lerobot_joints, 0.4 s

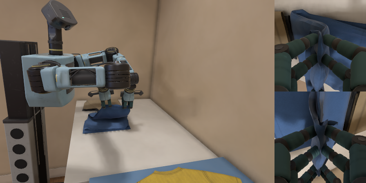R joints 98 18 -101 128 70 -59 22, 309 90 131, 17 43 -89, -10 90 42, 3, tips 18 -9 128, 19 10 129, -19 8 128, -19 -7 128. L joints 108 14 -115 96 -78 93 -9, 428 102 121, -4 41 -91, 9 -90 -42, 3, tips 18 10 128, 19 -9 129, -19 -9 129, -19 8 128. Torso joints 648. Base. Camera 304 -890 492, 18 95 -26, 98 -17 7
{"right_j1.pos": 97.7, "right_j2.pos": 18.5, "right_j3.pos": -101.2, "right_j4.pos": 127.9, "right_j5.pos": 70.1, "right_j6.pos": -58.6, "right_j7.pos": 22.4, "right_grip.pos": 3, "right_thumb_x.pos": 18.1, "right_thumb_y.pos": -9.4, "right_thumb_z.pos": 128.3, "right_index_x.pos": 18.6, "right_index_y.pos": 10.2, "right_index_z.pos": 129.4, "right_middle_x.pos": -18.6, "right_middle_y.pos": 8.2, "right_middle_z.pos": 128.2, "right_ring_x.pos": -18.6, "right_ring_y.pos": -6.8, "right_ring_z.pos": 127.9, "left_j1.pos": 107.7, "left_j2.pos": 14.2, "left_j3.pos": -115.5, "left_j4.pos": 95.9, "left_j5.pos": -78.0, "left_j6.pos": 92.5, "left_j7.pos": -8.7, "left_grip.pos": 3, "left_thumb_x.pos": 18.0, "left_thumb_y.pos": 10.0, "left_thumb_z.pos": 127.8, "left_index_x.pos": 18.6, "left_index_y.pos": -9.4, "left_index_z.pos": 129.0, "left_middle_x.pos": -18.6, "left_middle_y.pos": -9.0, "left_middle_z.pos": 129.2, "left_ring_x.pos": -18.6, "left_ring_y.pos": 8.2, "left_ring_z.pos": 128.5, "t1.pos": 648.1, "forward.pos": 0.0, "left.pos": 0.0, "turn_left.pos": 0.0}

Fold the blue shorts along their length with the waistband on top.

{"right_j1.pos": 98.2, "right_j2.pos": 18.3, "right_j3.pos": -100.4, "right_j4.pos": 127.9, "right_j5.pos": 71.2, "right_j6.pos": -59.0, "right_j7.pos": 22.3, "right_grip.pos": 0, "right_thumb_x.pos": 18.1, "right_thumb_y.pos": 7.2, "right_thumb_z.pos": 120.0, "right_index_x.pos": 18.6, "right_index_y.pos": -17.5, "right_index_z.pos": 111.9, "right_middle_x.pos": -18.6, "right_middle_y.pos": -17.6, "right_middle_z.pos": 112.2, "right_ring_x.pos": -18.6, "right_ring_y.pos": 17.8, "right_ring_z.pos": 112.5, "left_j1.pos": 108.4, "left_j2.pos": 14.5, "left_j3.pos": -115.2, "left_j4.pos": 96.1, "left_j5.pos": -77.6, "left_j6.pos": 93.3, "left_j7.pos": -8.9, "left_grip.pos": 0, "left_thumb_x.pos": 18.3, "left_thumb_y.pos": -6.0, "left_thumb_z.pos": 119.7, "left_index_x.pos": 18.6, "left_index_y.pos": 17.2, "left_index_z.pos": 112.4, "left_middle_x.pos": -18.6, "left_middle_y.pos": 18.6, "left_middle_z.pos": 112.0, "left_ring_x.pos": -18.6, "left_ring_y.pos": -17.9, "left_ring_z.pos": 112.4, "t1.pos": 648.2, "forward.pos": -0.2, "left.pos": 0.0, "turn_left.pos": 0.0}
